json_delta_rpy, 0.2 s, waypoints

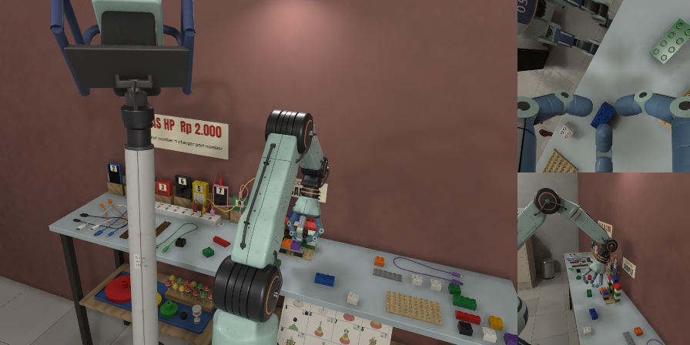R 404 -110 139, -39 9 -92, 90 -20 -40, 27, tips 0 -21 133, 19 11 133, -18 11 133. Base. Camera -649 -97 829, 91 12 -39, 14 -99 4

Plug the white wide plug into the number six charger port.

{"arm": {"position": {"x": -0.4, "y": 0.1, "z": 0.1}, "grip": 0.18, "thumb": {"thumb_x": 0.0, "thumb_y": 0.0, "thumb_z": -0.1}, "index": {"index_x": 0.1, "index_y": 0.0, "index_z": -0.1}, "middle": {"middle_x": -0.1, "middle_y": 0.0, "middle_z": -0.1}}, "base": {"forward": 2.7, "left": 12.9, "turn_left": 0.0}}
